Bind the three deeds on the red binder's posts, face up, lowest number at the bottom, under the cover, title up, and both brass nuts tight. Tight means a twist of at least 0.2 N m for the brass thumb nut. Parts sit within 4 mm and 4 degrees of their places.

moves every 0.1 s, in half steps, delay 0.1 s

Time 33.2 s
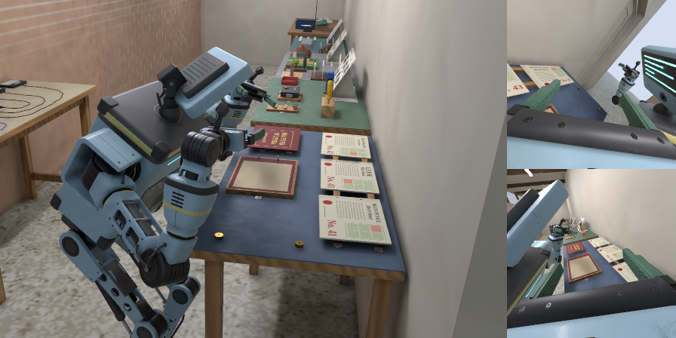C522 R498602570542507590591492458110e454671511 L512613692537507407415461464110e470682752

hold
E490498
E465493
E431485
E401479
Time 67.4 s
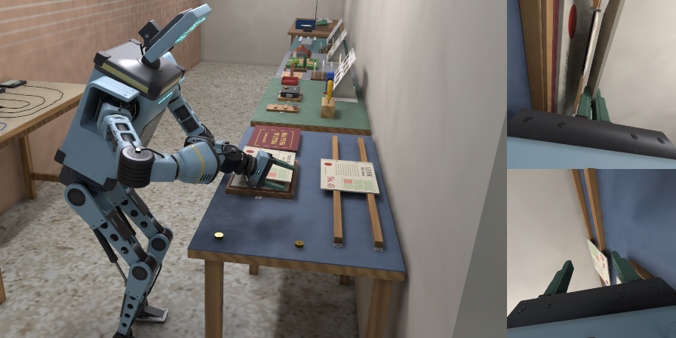C522 R537661629592536519463593505070e424633575 L501675696598507480507400500005e450687783

L498498500
L496500502502500500500
L494502502
L494504500502500502500
L496508500
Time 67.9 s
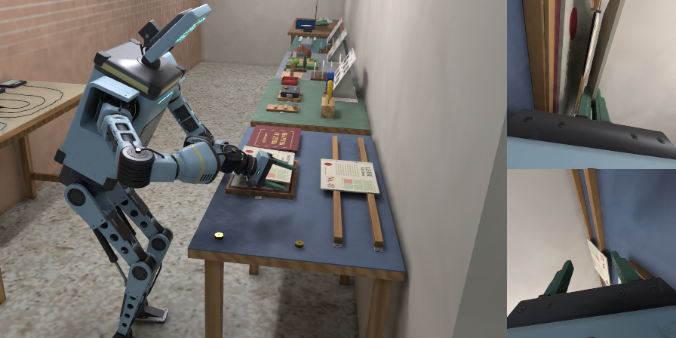C522 R537661629592536519463593505070e424633575 L501675696598508480508400498005e450687783

L498510500500500500500
L500512502500500500500
L500512500
L500510500500500500500
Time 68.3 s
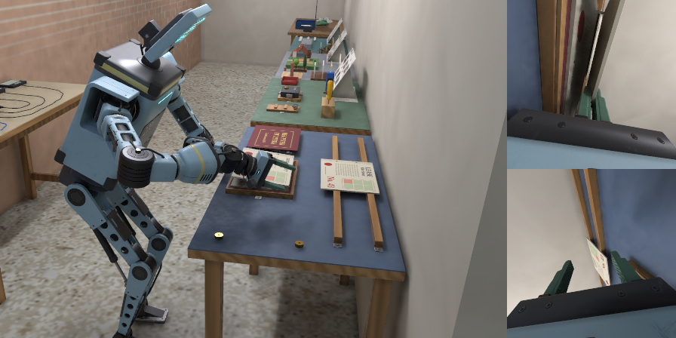C522 R537661629591536519463593505070e424633575 L500677696597510480510401498005e449688783

L500508500
L500504500500500500500
hold
hold
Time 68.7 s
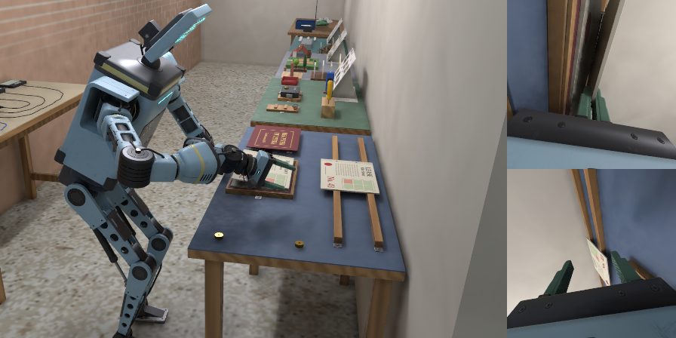C522 R537661629591536519463593505070e424633575 L500679696597511480511401498005e448688783

L500498500500500500515
hold
hold
hold
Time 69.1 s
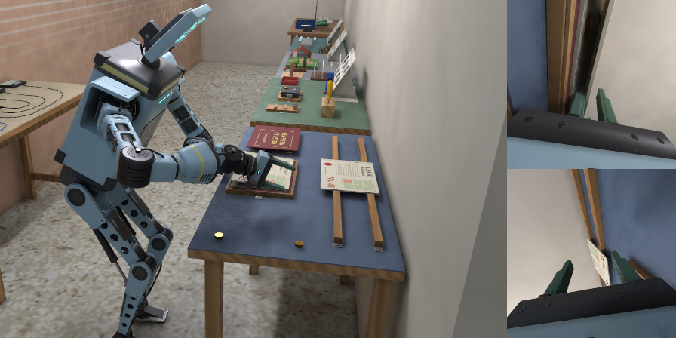C522 R537661629592536519463593505070e424633575 L500679696597511480511401498020e448688783

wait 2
L498500498
L491500493
L481500483
L472500472
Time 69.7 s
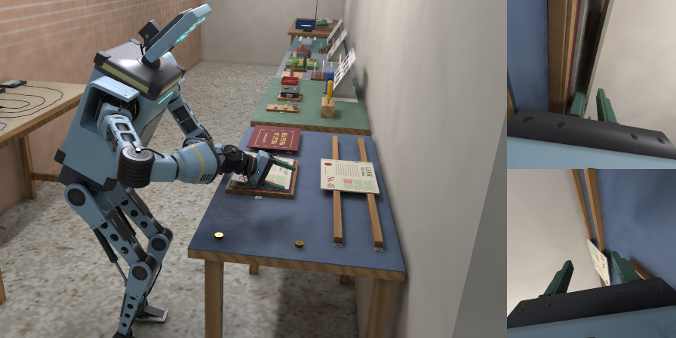C522 R537661629591536519463593505070e424633575 L499679695597511480511401498020e448689783

L464500466e492508464
L462502464e490506463
L462500464
L466488472
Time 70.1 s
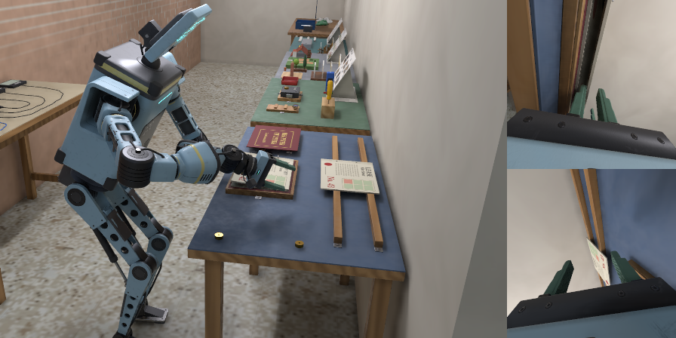C522 R537661629592536519463593505070e424633575 L491679688597511480511401498020e446690776

L473474484
L491456513
L511444541498502502540
L531444568498504504540e532482558
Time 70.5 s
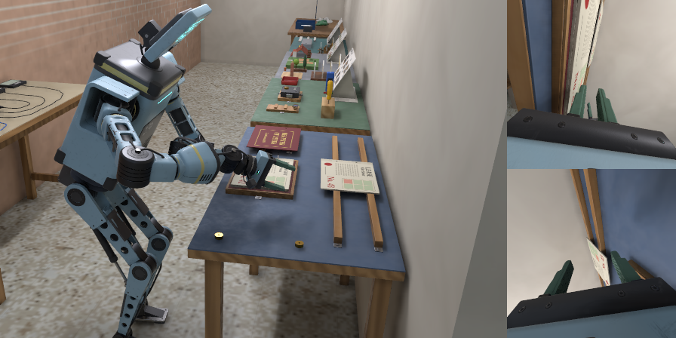C522 R537661629592536519463593505070e424633575 L487672688597511480511401498020e444691771

L546450585500506504540
L557462596500506506535
L561474600498506506500
L563486602498506506500e512452623
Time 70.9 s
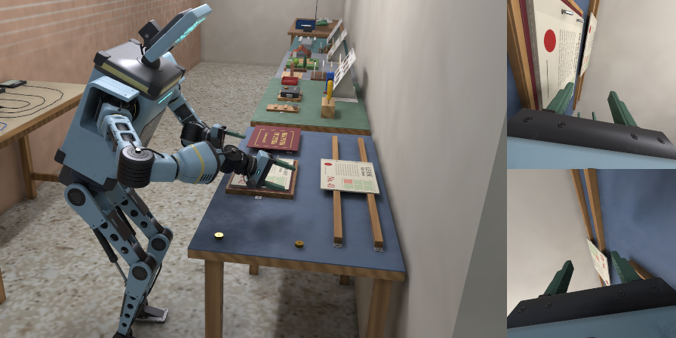C522 R537661629592536519463593505070e424633575 L498663707596515475515401498070e450686788

L565494602498506506500e504440628
L561500604498506506500e489432629
L553504609498506506500e472424626
L542508613500506506500e456416623
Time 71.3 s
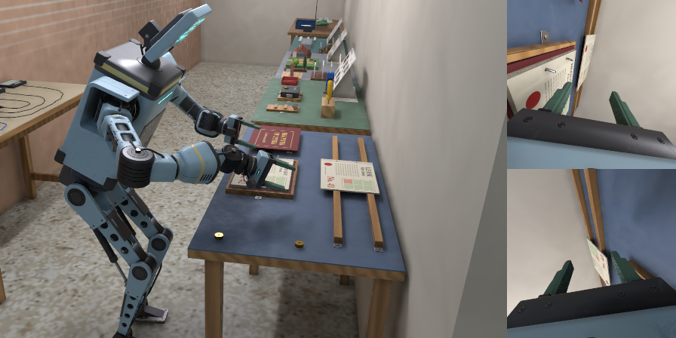C522 R537661629592536519463593505070e424633575 L512662729594520471520402498070e451674815

L530510614500506506500e444406618
L516510617498506506500
L504508620498506506500
L488508619501506508500
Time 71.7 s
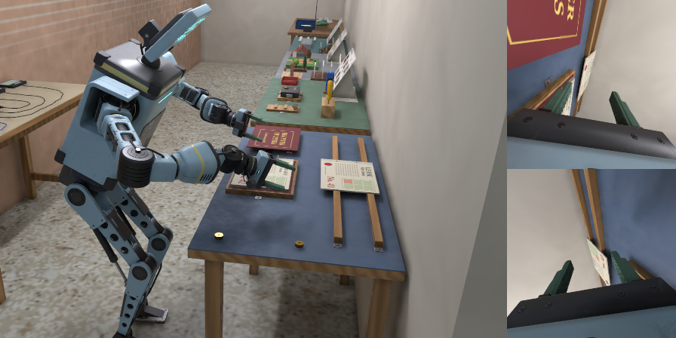C522 R537661629591536519463593505070e424633575 L518664754591523466524403498070e440654841

L476506618500506506500
L467506608500506506500
L463510601500506506500
L462512595498506506500e452370505
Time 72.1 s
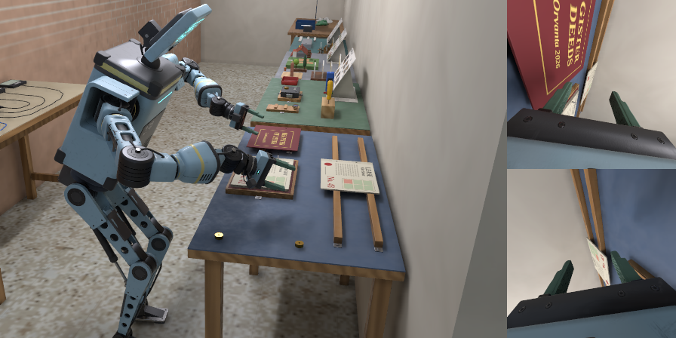C522 R537661629592536519463593505070e424633575 L513666779588528462528404496070e424622856

L460516593498504506500
L462520591498504504500
L461524581498504504500
L468522564498504504500
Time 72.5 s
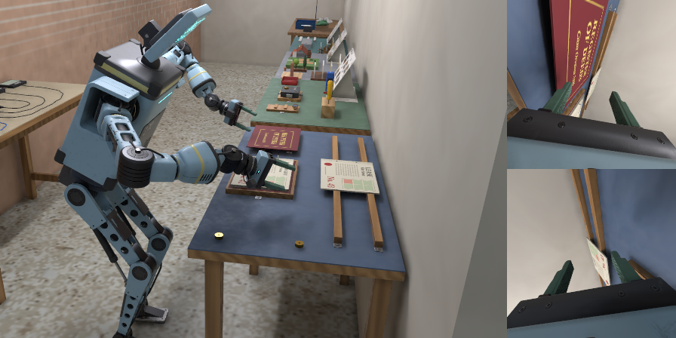C522 R537661629592536519463593505070e424633575 L505670799586531459532405496070e414600856

L479516545
L490510527500502502500
hold
L498500500
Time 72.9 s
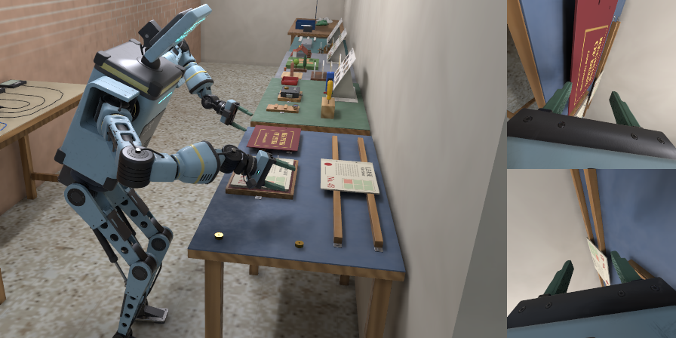C522 R537661629592536519463593505070e424633575 L501673807584532457534406496070e410595855

hold
L500500500
R505502510
R514504529
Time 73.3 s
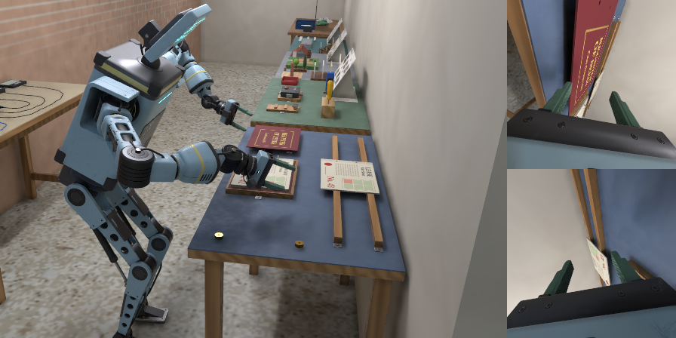C522 R537661629592536519463593505070e424633575 L500673807584532457534406496070e410595855

R528510556500500502500
R540514586500500504500e571514547
R549516603500500506500
R551518611
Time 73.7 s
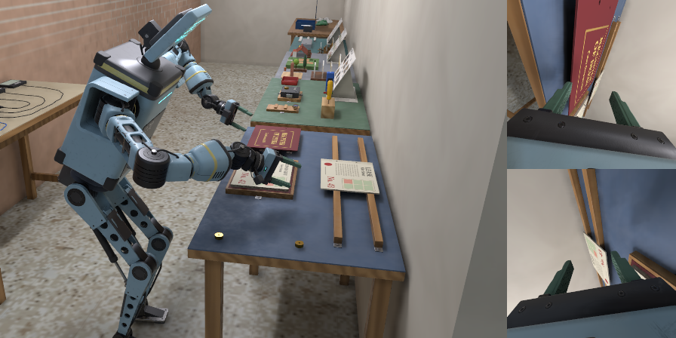C522 R544664643591537519461592505070e434636581 L500673807584532457534406495070e410595855

R551520611500500504500
R551518611500500506500
R553516611e570508596
R551518611500500504500
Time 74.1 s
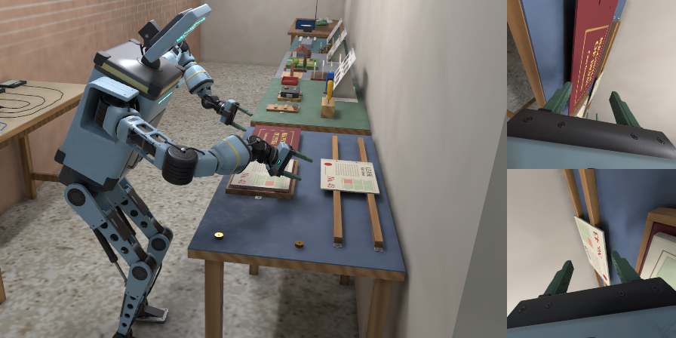C522 R556668667589541520457590505070e451640599 L500673807584532457534406495070e410595855

R549516605500500504500
R544514593500500504500
R533512574500500504500
R521508549
